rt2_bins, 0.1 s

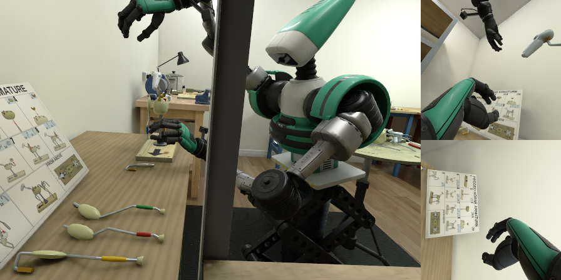R 604 -38 1262, 45 -51 -73, 85 49 19, 30, tips 15 25 125, 24 69 125, 6 69 126, -10 40 66, -21 39 59. L 545 -61 981, 98 -15 -8, -15 -53 -84, 21, tips 15 -29 124, 24 -65 126, 6 -64 125, -10 -40 66, -21 -39 60. Base. Camera 621 757 1190, -29 -92 -26, -96 29 7

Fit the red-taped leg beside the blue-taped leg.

0 128 128 128 128 128 128 176 128 128 128 128 128 128 128 128 128 128 128 128 128 128 128 128 128 128 128 128 128 199 128 128 128 128 128 128 128 128 128 128 128 128 128 128 128 128 128 139
